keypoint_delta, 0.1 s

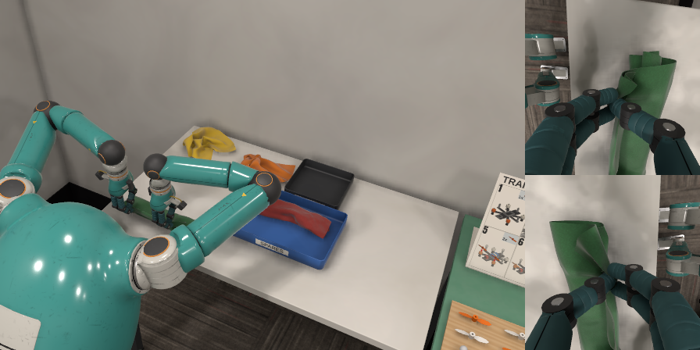R -237 1101 1095, 4 99 10, -47 11 -88, 0, tips 0 -5 146, 12 3 146, -12 5 147. L -369 1101 1154, 5 99 11, 41 -12 90, 0, tips 0 5 145, 12 -3 146, -12 -4 146. Base. Camera 1163, 3 64 77, 100 -5 0

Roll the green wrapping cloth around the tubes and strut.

R496512495504499505504500505t500528483i500480489m500479489 L497512495504499505504500506t500474484i500519489m500521489 B500500500
